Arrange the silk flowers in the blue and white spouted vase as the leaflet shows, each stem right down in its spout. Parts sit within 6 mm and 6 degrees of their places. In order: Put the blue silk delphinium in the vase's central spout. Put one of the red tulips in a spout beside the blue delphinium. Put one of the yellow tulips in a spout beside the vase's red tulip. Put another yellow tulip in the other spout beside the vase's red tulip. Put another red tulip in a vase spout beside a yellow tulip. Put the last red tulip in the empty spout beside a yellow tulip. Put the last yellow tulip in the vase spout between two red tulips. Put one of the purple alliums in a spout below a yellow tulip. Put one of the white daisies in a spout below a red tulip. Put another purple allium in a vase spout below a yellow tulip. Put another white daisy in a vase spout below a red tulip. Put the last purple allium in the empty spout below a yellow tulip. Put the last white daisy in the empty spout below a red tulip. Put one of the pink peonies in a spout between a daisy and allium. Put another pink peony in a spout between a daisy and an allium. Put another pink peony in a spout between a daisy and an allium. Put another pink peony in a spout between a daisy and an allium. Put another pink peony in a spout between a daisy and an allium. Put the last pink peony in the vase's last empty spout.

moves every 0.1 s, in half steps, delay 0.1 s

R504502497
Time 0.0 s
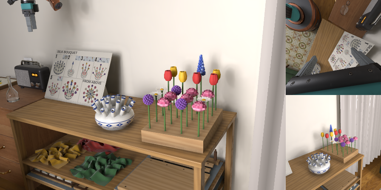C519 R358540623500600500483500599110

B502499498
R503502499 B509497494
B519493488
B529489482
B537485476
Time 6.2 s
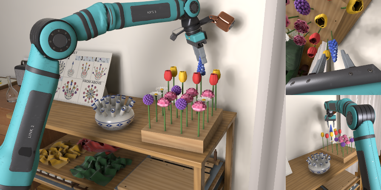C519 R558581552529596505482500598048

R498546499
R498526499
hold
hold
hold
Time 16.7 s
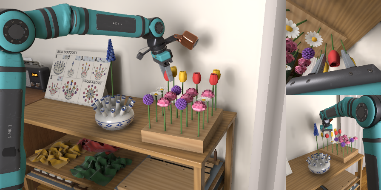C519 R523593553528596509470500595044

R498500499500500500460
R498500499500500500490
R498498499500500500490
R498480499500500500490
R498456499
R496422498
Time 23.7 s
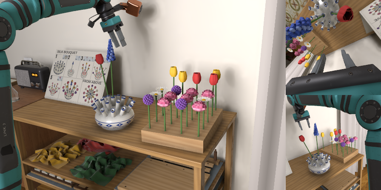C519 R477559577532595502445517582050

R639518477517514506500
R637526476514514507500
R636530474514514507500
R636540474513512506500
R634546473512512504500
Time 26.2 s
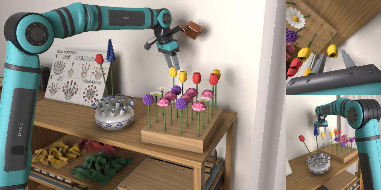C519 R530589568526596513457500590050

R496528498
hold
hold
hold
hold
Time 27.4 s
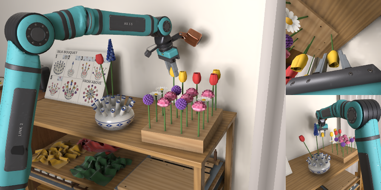C519 R530593568526596513457500590034

R496408498
R487388498
R472382497
R449386499499498497500
R423394497500496496500
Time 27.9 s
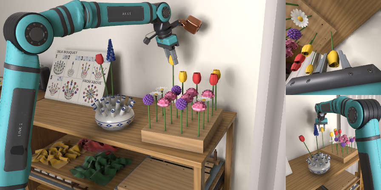C519 R528575568526596513457500590034

R403404498500494491500
R386414499500492491500
R377424499499490488500
R370434500499490488500
R366444500500488487500
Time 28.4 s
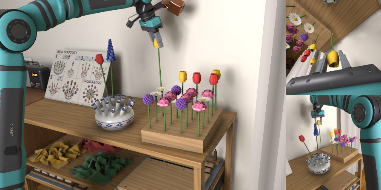C519 R506556568532594514452504588034

R364448499500488487500
R362454499500486487500
R360458498501486485500
R360464493501486485500
R360466490501488485500
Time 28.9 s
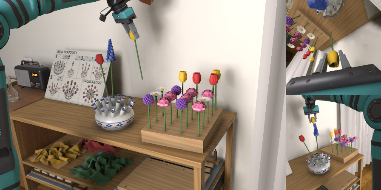C519 R480547569540590517445509583034

R359472483500488487500
R360480477499488488500
R361492465499488488500
R368508452499490488500
R376530440500490491500
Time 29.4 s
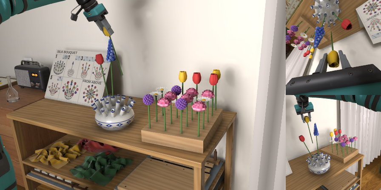C519 R456543565547586519441514579034

R386552432499492493500
R402570431500494496500
R422582437
R445582448
R470570467
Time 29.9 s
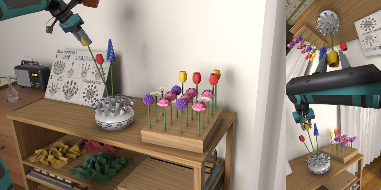C519 R436554553550584522438518576034

R487550480
R495528493
hold
hold
hold
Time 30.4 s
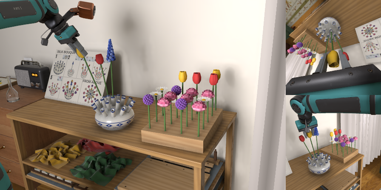C519 R433562550550584521438517576034

R500510500
R503518499
R506530501
R509536500
R511542501
R511544501
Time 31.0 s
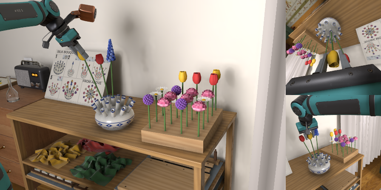C519 R435567550550584521438517576034

R511544501
R509540500
R507536499
R504526500
R503516499
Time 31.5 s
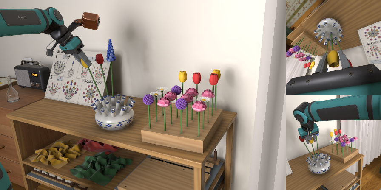C519 R437574550550584521438517576034

hold
hold
hold
hold
R498502499
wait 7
R498502499500500500516
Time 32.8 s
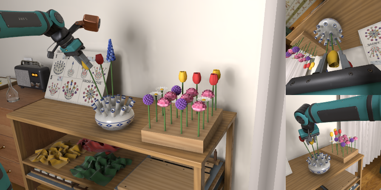C519 R437575550550584522438517576034

hold
hold
hold
R496496500
R491478500498500499500
R488454501
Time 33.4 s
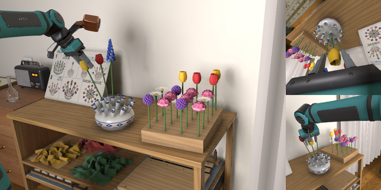C519 R437574550550584522438517576050

R490414502
R502384505
R524366510
R554368513499502502500
R584384515500502504500
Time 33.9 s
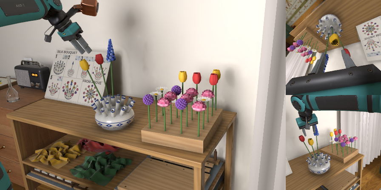C519 R439553551550584521438517576050

R609406514499504506500
R628432508501504507500
R640458501500504509500
R648484495500506509500
R651506488499506511500
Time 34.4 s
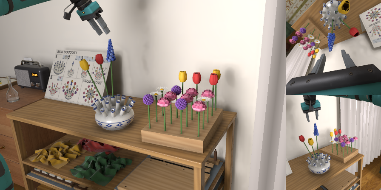C519 R463540553544587520438514578050

R648526484498508513500
R647542484500508513500
R643552482500508513500
R640558483500508513500
R638564484499506515500
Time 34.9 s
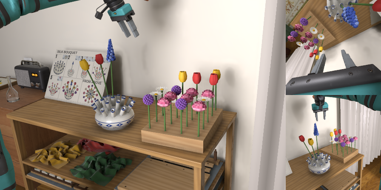C519 R492547550537591518441508581050

R637568485499506515500
R634572486500506513500
R631578487500506513500
R628582490499506511500
R623588492500506509500
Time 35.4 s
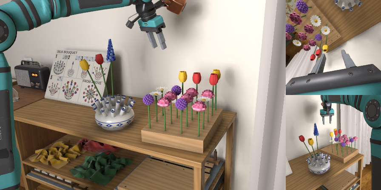C519 R519561547527595516444502583050

R611594493499504506500
R592592494
R563582494
R536562495
R515536496
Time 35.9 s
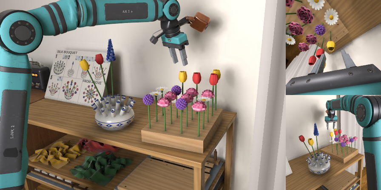C519 R536578546524596516445500584050

hold
hold
hold
hold
R496520498
R496540498
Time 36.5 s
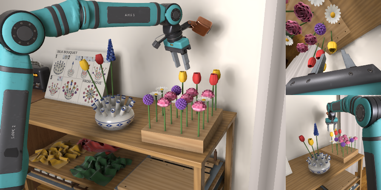C519 R537580546525596516446500584050

R498562499
R498570499
R498564499
R498548499
R498528499
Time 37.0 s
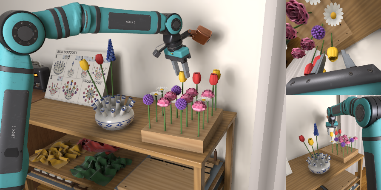C519 R537592546525596516445500584050

R496514498
hold
hold
hold
hold
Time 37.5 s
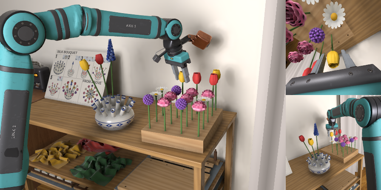C519 R537594546525596516445500584050

R499500497500500500460
R499500497500500500460
R498500499500500500460
R498500499500500500490
R498488499500500500490
R498468499500500500490
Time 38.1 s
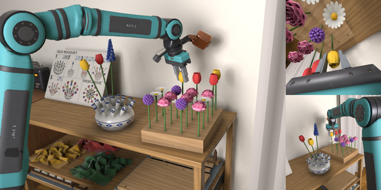C519 R537594546525596516445500584034

R498438499
R496408498
R487388505
R469380513
R444386528497500501500
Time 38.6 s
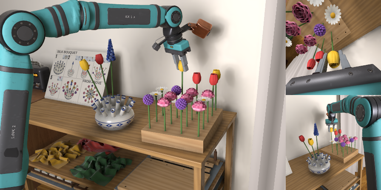C519 R536577546525596516445500584034

R420396540494498504500
R399412550490494506500
R384428558487492509500
R375442563484492510500
R370452565484492510500
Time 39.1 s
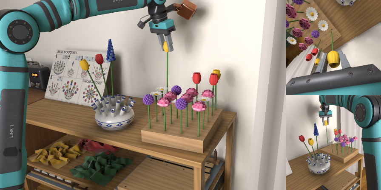C519 R515559558520598509442504582034

R367460566481490511500
R362468566481490511500
R361480563481490511500
R360496562484492510500
R364514553487492509500
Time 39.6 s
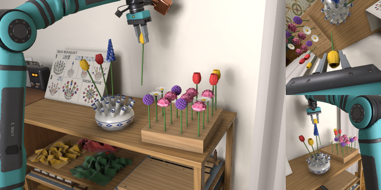C519 R489554571514599498437510577034

R371534543489494508500
R395546528492496507500
R426550514
R458540504
R480526499499500502500
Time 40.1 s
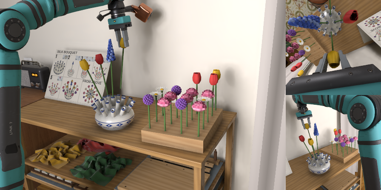C519 R473562576510599494435511575034

hold
hold
hold
hold
R496508496
R495516493
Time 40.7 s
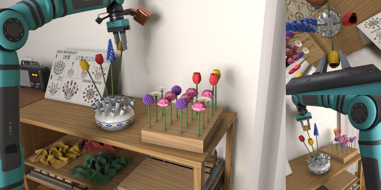C519 R472563576510599494435511575034

R494528490
R494536490
R493540487
R493542487
R491542487500500500500
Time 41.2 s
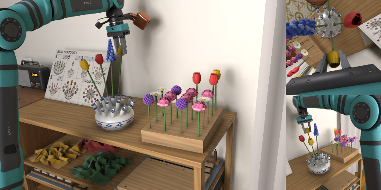C519 R472569574510599493435512575034

R491540487
R492532489
R493524492
R496514496
hold
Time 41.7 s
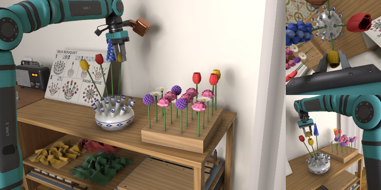C519 R471575572510599493435512575034

hold
R498504499500500500516
hold
hold
hold
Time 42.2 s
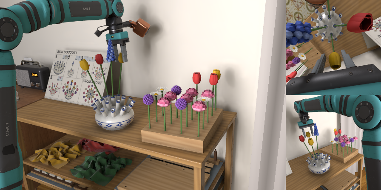C519 R471576572510599493435512575050

R496496498
R498480504
R504460509
R521436517503502499500
R539420521504502497500
R564422511506504496500
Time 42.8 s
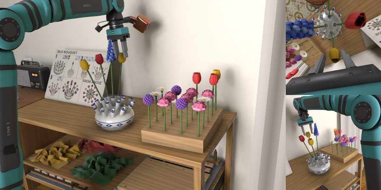C519 R474566575511599494435511575050

R584436497509504496500
R606458475513506493500
R622476456515506492500
R631492442516508490500
R632504436516508490500
